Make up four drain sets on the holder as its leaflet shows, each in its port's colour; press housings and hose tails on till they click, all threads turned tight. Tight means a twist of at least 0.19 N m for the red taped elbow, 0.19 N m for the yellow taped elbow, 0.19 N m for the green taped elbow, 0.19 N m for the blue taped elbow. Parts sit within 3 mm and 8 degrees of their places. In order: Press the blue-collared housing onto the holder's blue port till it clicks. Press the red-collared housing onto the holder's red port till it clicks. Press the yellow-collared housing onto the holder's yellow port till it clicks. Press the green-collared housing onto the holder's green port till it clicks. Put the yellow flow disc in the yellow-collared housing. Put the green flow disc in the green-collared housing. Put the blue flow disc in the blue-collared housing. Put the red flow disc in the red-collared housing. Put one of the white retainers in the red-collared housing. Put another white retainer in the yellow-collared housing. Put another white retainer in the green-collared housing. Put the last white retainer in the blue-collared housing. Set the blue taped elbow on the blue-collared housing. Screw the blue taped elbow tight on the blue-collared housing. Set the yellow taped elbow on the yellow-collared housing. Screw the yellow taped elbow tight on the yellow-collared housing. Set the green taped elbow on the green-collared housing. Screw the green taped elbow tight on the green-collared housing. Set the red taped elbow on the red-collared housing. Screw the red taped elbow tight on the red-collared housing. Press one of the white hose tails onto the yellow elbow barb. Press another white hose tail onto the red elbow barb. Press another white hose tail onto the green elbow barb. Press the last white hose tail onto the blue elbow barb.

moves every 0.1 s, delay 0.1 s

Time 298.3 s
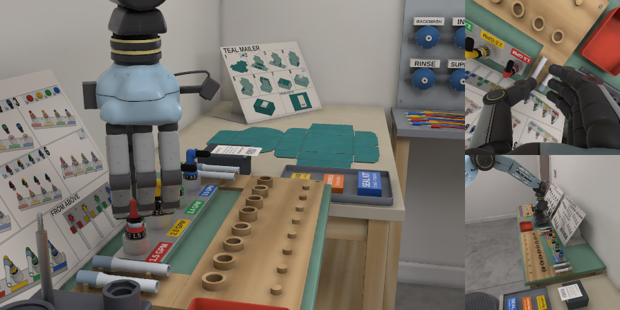C516 R471561417498600508523508403021t500477675i530520678m500521678r470520678e564429447

R496501494501511501500
R496501494501511500500
R496501494502511500500
R495501493502511500500
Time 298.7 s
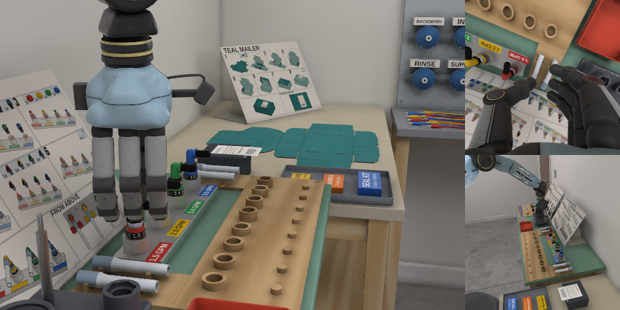C516 R470562415499600510507510401023t500476676i530522678m500522678r470521678e563431442

R495502494502511500500
R496503494501512500500
R496506494501512500500
R496508494502511500500
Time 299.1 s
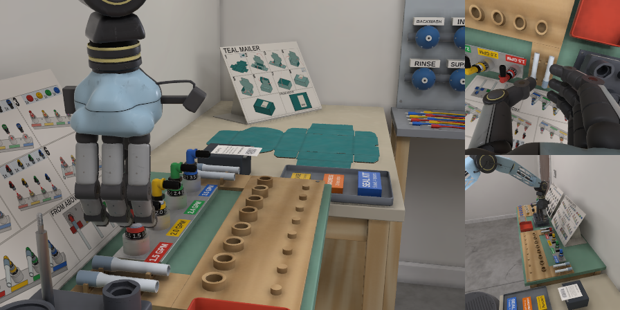C516 R468563412501599512491512401023t500476676i530522678m500522678r470521678e562435437

R496513495502509500500
R497522496501507500500
R499529498
R500530499
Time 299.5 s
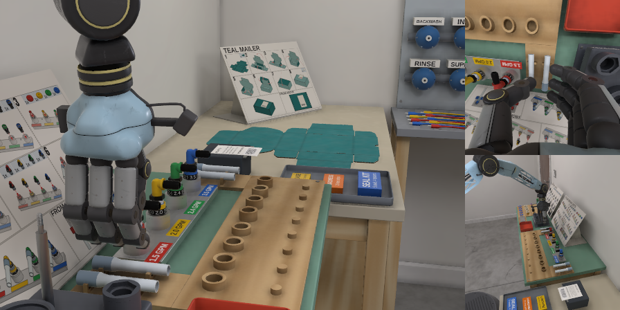C516 R466571411503599514479514403023t500476676i530522678m500522678r470521678e558442433

R500525499
R500517500
R500509500
hold
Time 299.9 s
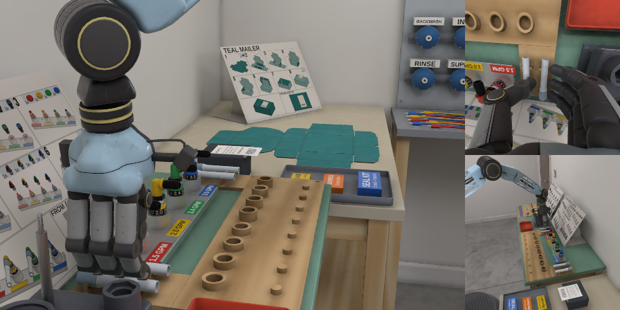C516 R466579410503599514479514403023t500476676i530522678m500522678r470521678e557447432

R500500500
hold
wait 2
R500506500500501500500
R500513500
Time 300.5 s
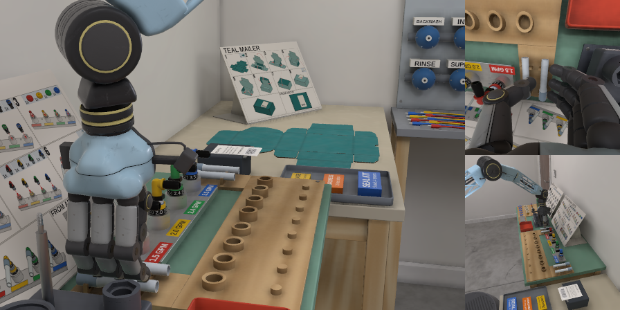C516 R466579410502599514479514403023t500476676i530522678m500522678r470521678e557447432

R501517500
R501516500
R500512500
R499508500
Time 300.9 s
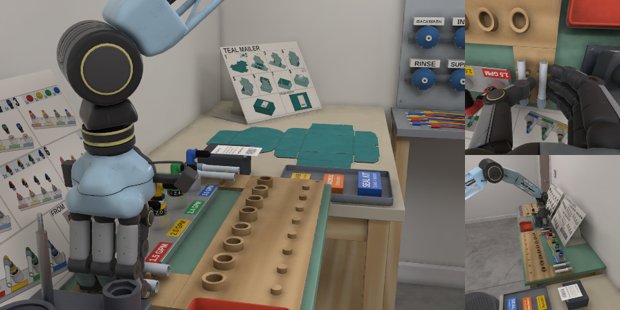C516 R467586410503599514478514403023t500476676i530522678m500522678r470521678e555451431

hold
hold
hold
Rt500503500i500497500m500497500r500497500
Rt500504500i500495500m500496500r500495500
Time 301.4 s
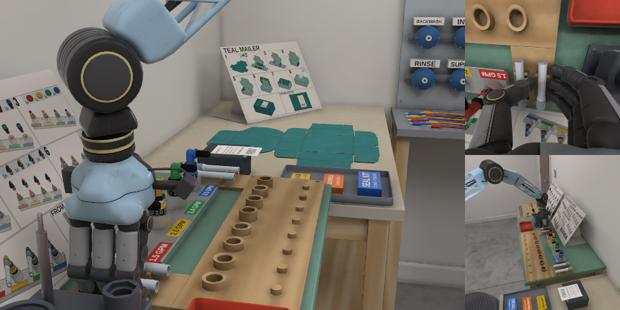C516 R466587410503599514478514403023t500476676i530522678m500522678r470521678e555452431

Rt500504500
Rt500504500i500495500m500496500r500495500
Rt500504500i500495500m500496500r500495500
Rt500499500i500495500m500496500r500495500
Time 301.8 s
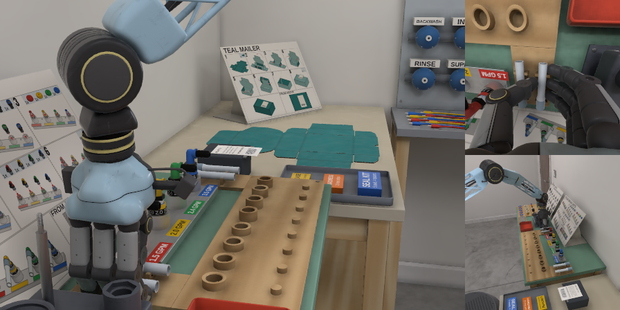C516 R466587410503599514478514403014t500480676i530517678m500518678r470516678e555452431

Rt500499500i500501500m500496500r500500499
Rm500496501
Rt500502499i500498499m500501500r500498499
Rt500513495i500491497m500495497r500491497
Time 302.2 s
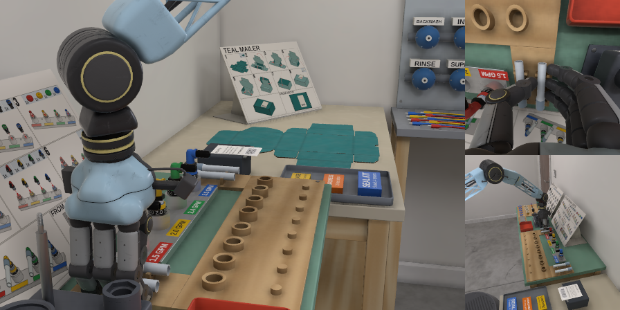C516 R466587410503599514478514403013t500478676i530516678m500515679r470516678e555452431

Rt500525489i500485495m500488494r500485495
Rt500532484i500482493m500483493r500481493
R500496500m500484493r500482493
R500488500
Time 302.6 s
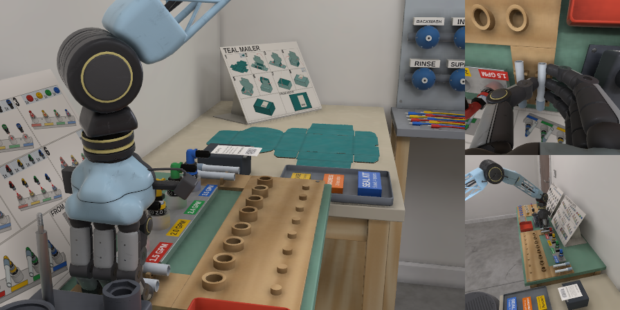C516 R466587410503599514478514403009t500481675i530514678m500514677r470514678e555452431

R501476500t500529484
R503465500
R514463499
R533471498
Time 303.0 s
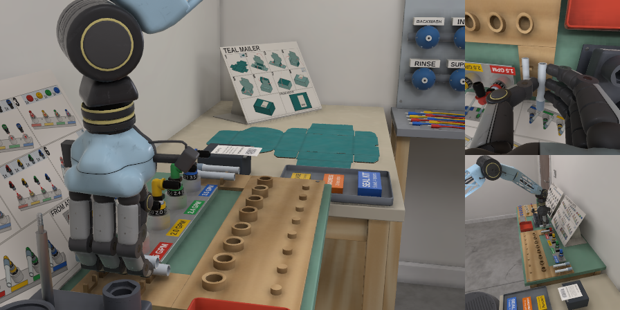C516 R467577410502599514478514403009t500482675i530514678m500514677r470514678e557446432

R548483502
R552492513
R545498529
R533500544
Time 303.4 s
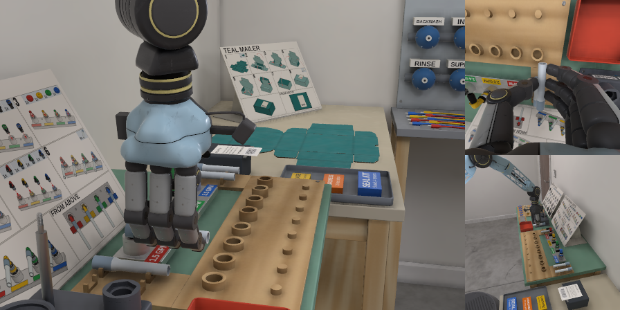C516 R486570413502599514478514403009t500482675i530514678m500514677r470514678e566429434

R523500553
R516500557
R513500556
R511500554
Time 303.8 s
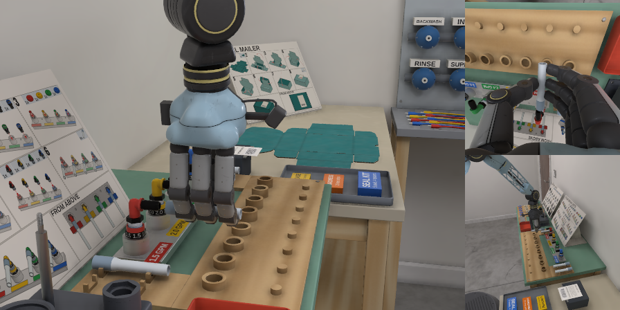C516 R494570435502599513478514403009t500482675i530514678m500514677r470514678e571420444

R510500548
R508500540
R506500528
R503500517t500528486i500482492r500481492
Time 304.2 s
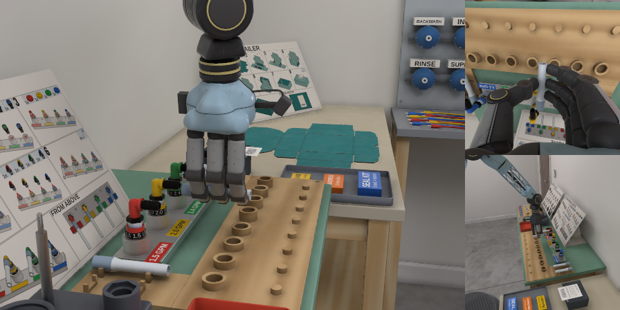C516 R498571454503599513478513403009t500482675i530514678m500514677r470514678e574416456

R501500509
R501500503501500500500
hold
R500499499
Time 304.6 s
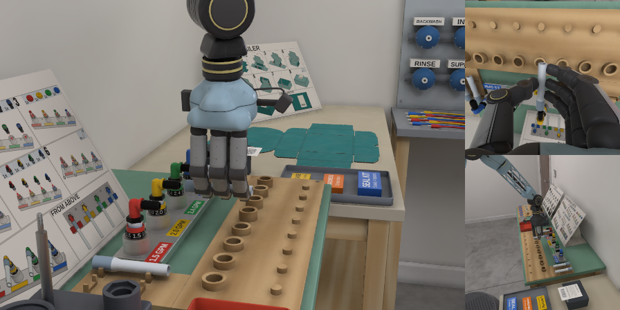C516 R499571456503599514478514403009t500482675i530514678m500514677r470514678e574416457

hold
hold
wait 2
R497500501
R493500502500499500500
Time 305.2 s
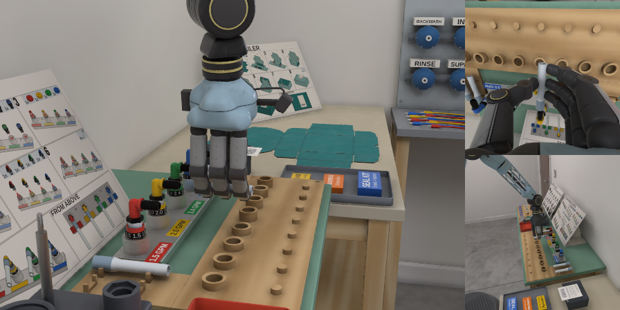C516 R498570456503599514478514403009t500482675i530514678m500514677r470514678e574416457

R491500502
R491500502
R492500502
R491500502
